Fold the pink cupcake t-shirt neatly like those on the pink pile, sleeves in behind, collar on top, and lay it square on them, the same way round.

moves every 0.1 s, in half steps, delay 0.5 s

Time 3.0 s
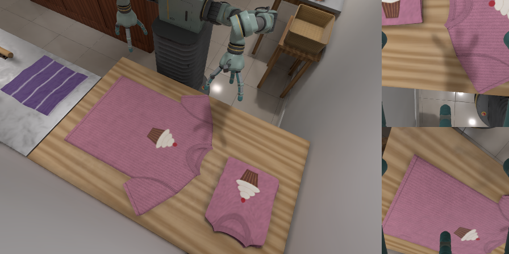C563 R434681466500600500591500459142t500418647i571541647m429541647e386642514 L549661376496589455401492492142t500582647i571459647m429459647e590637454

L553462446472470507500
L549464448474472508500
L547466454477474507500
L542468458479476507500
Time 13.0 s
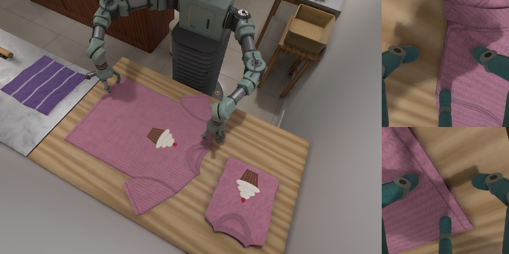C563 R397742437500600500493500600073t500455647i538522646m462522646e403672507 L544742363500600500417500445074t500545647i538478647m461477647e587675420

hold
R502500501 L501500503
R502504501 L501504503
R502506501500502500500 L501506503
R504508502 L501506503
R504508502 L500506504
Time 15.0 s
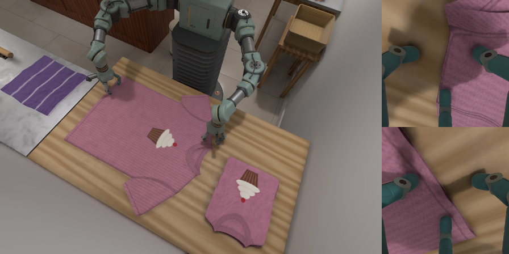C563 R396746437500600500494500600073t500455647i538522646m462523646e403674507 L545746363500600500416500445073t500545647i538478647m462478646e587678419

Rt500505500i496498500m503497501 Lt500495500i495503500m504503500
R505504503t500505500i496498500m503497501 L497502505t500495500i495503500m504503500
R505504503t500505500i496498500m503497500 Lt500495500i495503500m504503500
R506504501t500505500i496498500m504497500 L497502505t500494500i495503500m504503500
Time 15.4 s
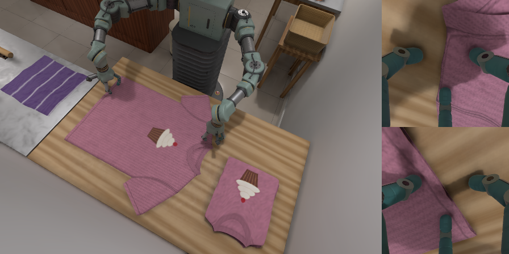C563 R397746437500600500494500600064t500460647i534520646m465521646e404674507 L544746363500600500416500445063t500540647i533481647m465480647e586678419

Rt500505500i496498500m504497500 Lt500495500i495503500m504503500
R504504500t500505500i496498500 L497502505t500494500i495503500m504503500
Rt500505500i496498500m503497500 Lt500494500i495503500m504503500
R504504502t500505500i496498500m503497500 L497502505t500494500i495503500m504503500
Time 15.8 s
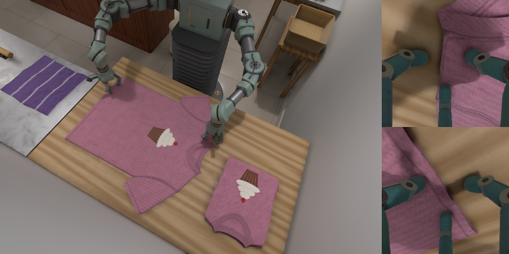C563 R397746437500600500494500600056t500464647i530517646m468519646e404674506 L544746363500600500416500445054t500536647i528484647m469481647e586678419

R505504503t500505500i496498500m503497500 Lt500494500i495503500m504503500
R505504503t500505500i496498500m503498501 L499502506t500494500i495503500m504502500
R505504503t500505500i496498500m503498501 L499504506t500494500i495503500m505502500
R504504502t500505500i496497500m503498500 L499504506t500494500i495503500m505502500
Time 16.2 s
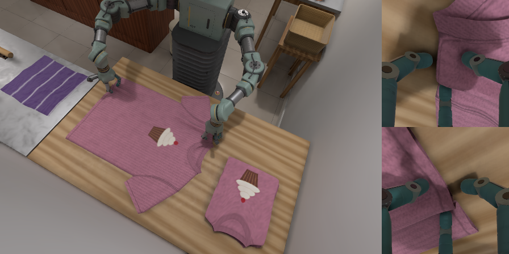C563 R398746436500600500494500600046t500469647i526515646m472517646e404674506 L543746364500600500416500445043t500531647i523487647m473484647e586678419

R504504502t500505500i496497500m504497500 L497504505t500494500i495503500m505503500
R504504500t500505500i496497500m504497500 Lt500494500i494503500m505503500
Rt500505500i496498500 Lt500494500i494503500m505503500
R506504501t500505500i496498500m504497500 L500502504t500495500i494503499m505503500
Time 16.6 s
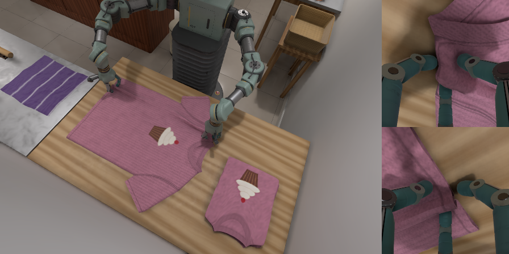C563 R399746436500600500494500600037t500474647i521512646m475514646e404674506 L542746364500600500416500445031t500525647i517490647m477487647e586678419

Rt500505500i496498500 L499502506t500494500i494504499m505503500
R505504503t500505500i496498500m504497500 Lt500494500i494504499m505503500
R505504503t500505500i495497500 L499504506t500494499i494504499m505503499
R505504503t500505500i495497500m503497500 L499504506t500499499i493504498m506503499
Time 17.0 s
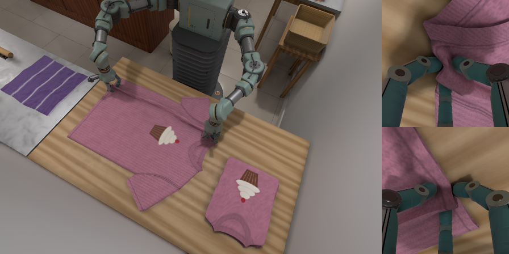C563 R399746436500600500494500600025t500480647i516509647m480512646e404674505 L542746364500600500416500445017t500517647i511494647m482490647e586678419

R504504502t500505500i495497499m504497500 Li497503498m506504499
R504504502t500505500i494497499
Rt500505500i495497499m504497500 Lm504502499
Rt500500499i495496499m504497500 Lt500490495i486509491m511506493
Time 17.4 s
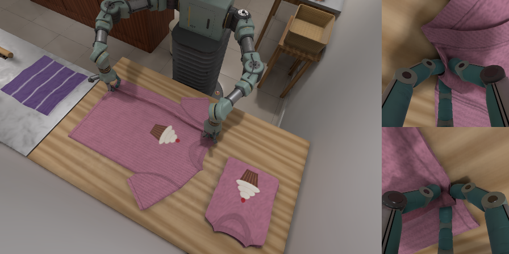C563 R400746435500600500494500600017t500485647i513508647m483511646e404674505 L541746364500600500416500445009t500512647i507495648m486492647e586678419

Ri494495499m505497500 Lt500482490i476514482m521512485
Ri497497498m505496499 L501504503t500475485i468519472m529516476
Rt500506498i493496496m505497497
Rt500515493i482490487m516491490 Lm528516477
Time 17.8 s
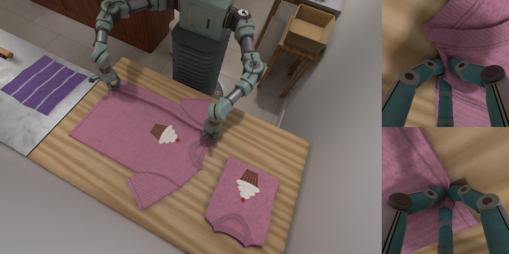C563 R400746435499600500494500600008t500490647i508506647m486508647e404674505 L541746365500600500417500445007t500513647i507496648m489494648e586678419

Rt500523487i473485478m525486481 Li469519473
Rt500524485i470482474m528484478
hold
hold
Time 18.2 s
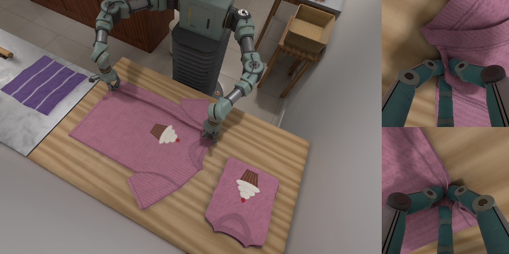C563 R400746435500600500494500600006t500489647i508504648m489506647e404674505 L541746365500600500416500445004t500512646i505496648m490495646e585678419

R499490502497500501500 L502490501497500501500
R496478500496500503500 L501476498496500503500
R495462497494500504500 L501462494494500504500
R495452493491500505500 L500450491491500505500
R494446490488500506500 L498446490488500506500
R491444487488500506500 L495444487488500506500
R490442484486500506500 L493442483486500506500
R489442481486500506500 L490442480486500506500
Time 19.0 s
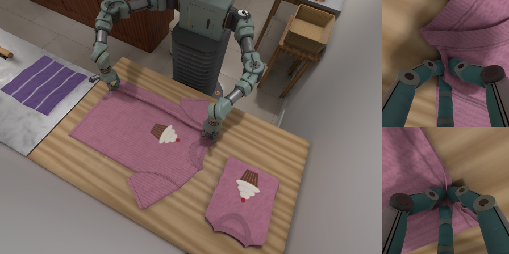C563 R400745435499600499494501600003t500491646i507505647m490506646e404674506 L541745365499600499416499445004t500512646i505496648m490495646e586678419

R488440479485500508500m526484479 L489440477485500508500
R487440476485500508500 L488442474485500508500
R484442472484500510500 L487442472484500510500
R483446470482500509500 L485444471482500509500
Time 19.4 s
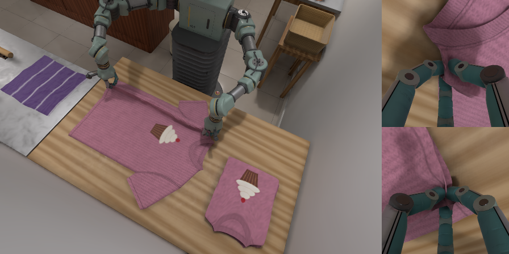C563 R399738433496600494494506600003t500491646i507505647m490506646e403670507 L540737362497600494416494445004t500512646i505496648m490495646e589674420

R482448469482500509500 L483448470482500509500
R483450467483500507500 L484450468483500507500
R483452470485500508500 L484454468483500507500
R484456468485500508500 L484458468483500507500
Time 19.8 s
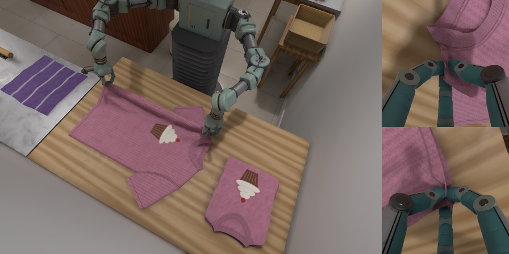C563 R396727429492599485493515599003t500491646i507505647m490506646e403665509 L538727357492599485417485446004t500512646i505496648m490495646e589669420

R483462470485502508500 L485462471485500508500
R486468473486502506500 L488466474488500507500
R491478482 L493476483491500505500
hold
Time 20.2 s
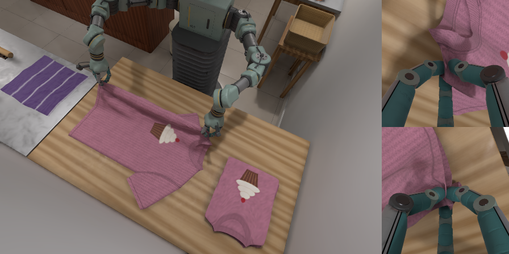C563 R393719423488596476493524597003t500491646i507505647m490506646e404662508 L535719352488596476418476448004t500512646i505496647m490495646e588666420

hold
R501496503 L501496503
hold
hold
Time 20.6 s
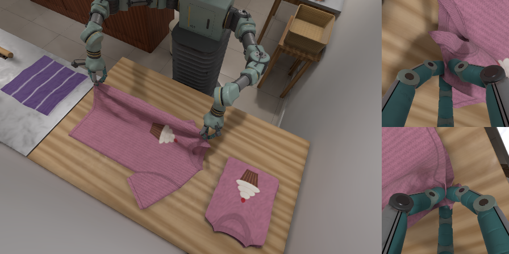C563 R391713417484593468492531595003t500491646i507505647m490506646e405661507 L532713346484593468419469450004t500512646i505496647m490495646e586665420

R501496503499500502500
hold
hold
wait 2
R497488496497500501500 L498488495496500503500
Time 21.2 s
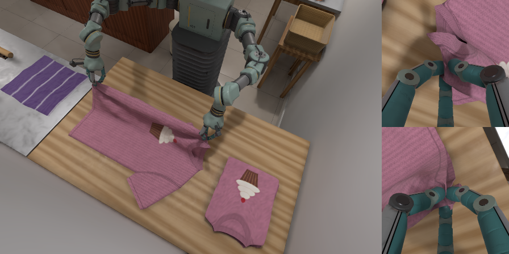C563 R390713416483593467492532594003t500491646i507505647m490506646e405661507 L532712345483593467419468451004t500512646i505496647m490495646e586665420

R494478488492500503500 L494478488491500505500
R490466480488500506500 L490466480488500506500
R487462476486500506500 L487460476486500506500
R484456472485500508500 L487456472485500508500
R483454470482500509500 L484454468482500509500
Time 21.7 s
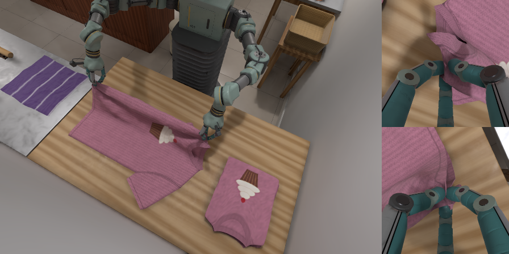C563 R390712416482593467492532594003t500491646i507505647m490506646e405661507 L532712345483593467419468451004t500512646i505496647m490495646e586665420

R483450467482500509500 L484452468482500509500
R483448467481500511500 L483450467480500508500
R481448466481500511500 L483450465480500510500
R482448464481500511500 L482448464480500510500
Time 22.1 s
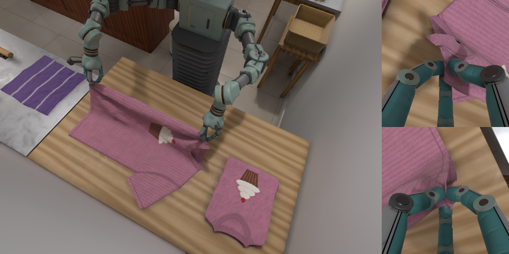C563 R388707412480590460491538592003t500491646i507505647m490506646e406660506 L530707341480590460420462453004t500512646i505496647m490495646e584663421

R480448464480500510500 L482448464481500511500
R482448464480500510500 L483448465481500511500
R481448466481500511500 L483450465482500509500
R483450467482500509500 L484450468480500508500
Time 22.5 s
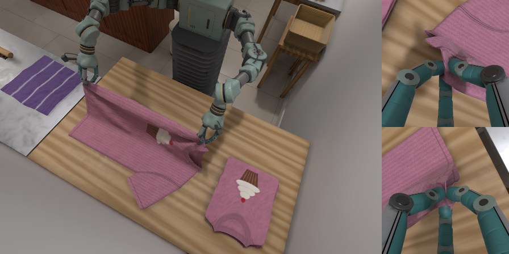C563 R385700407476585453489546588003t500491646i507504647m490506646e407659505 L527700336476585453422454457004t500512646i505496647m490495646e582662421

R484452468482500509500 L485452471482498509500
R484456472483500507500 L486456473482498509500
R488462474485500508500 L487460476485500508500
R488466479488500507500 L490466480486500506500
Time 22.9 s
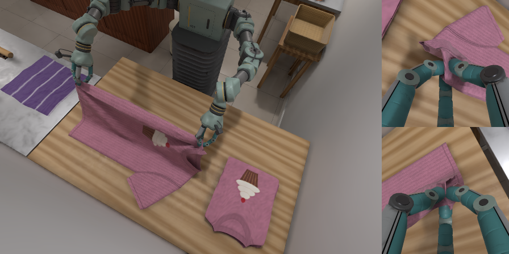C563 R381691399471577443485555582003t500491646i507504647m490506646e409658503 L523691328471577444425445463004t500512646i505496647m490495646e576660421

R494476486 L494476488
hold
R502492501497500501500
hold
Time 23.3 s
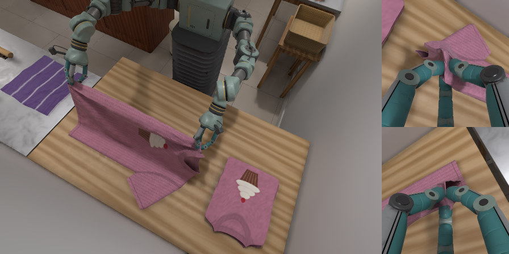C563 R378684394468570436483562577003t500491646i507504647m491506645e411657500 L521684322468570437428438468004t500512646i505496647m490495646e570659422

hold
hold
hold
hold
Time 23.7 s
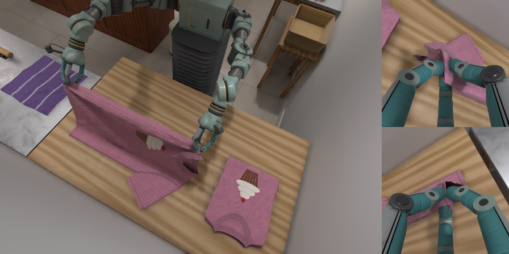C563 R377682391466568434482564575003t500491646i507504647m491506645e413657498 L519681319467567434429436470004t500512646i505496647m490495646e565658423

hold
R504496506
hold
hold
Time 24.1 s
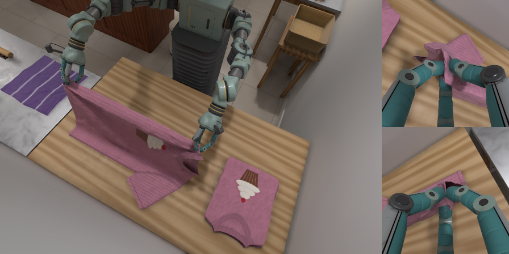C563 R377681391466567434481564574003t500491646i507504647m491506645e412657498 L519681319467567434429436471004t500512646i505496647m490495646e564658423

hold
hold
hold
hold
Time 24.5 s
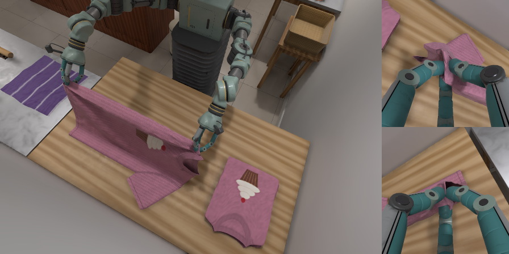C563 R377681391466567434481564574003t500491646i507504647m491506645e412657499 L519681319467567434429436471004t500512646i505496647m490495646e564658423

hold
hold
hold
R506504512 L508502515
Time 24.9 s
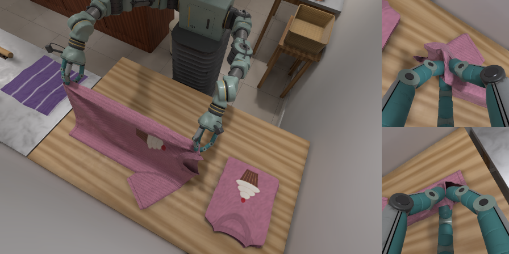C563 R377681392466567434481564574003t500491646i507504647m491506645e412657499 L519681319467567434429436471004t500512646i505496647m490495646e564658423

R510510520 L512510526
R515516529 L517518533
R519518534502500501500 L521522539500500500500
R520520536503500499500 L521522539
R520522536 L520522541503500499500
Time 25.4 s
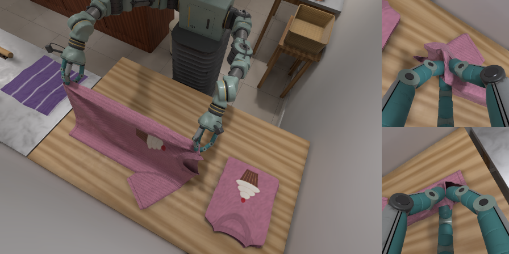C563 R377681392467567434481564574003t500491646i507504647m491506645e412657499 L519681320467567434429436471004t500512646i505496647m490495646e565658423

R518524537 L518524540
R519526538 L518526540503500499500
R520528541503500499500 L520528541503500499500
R522528542 L522528542
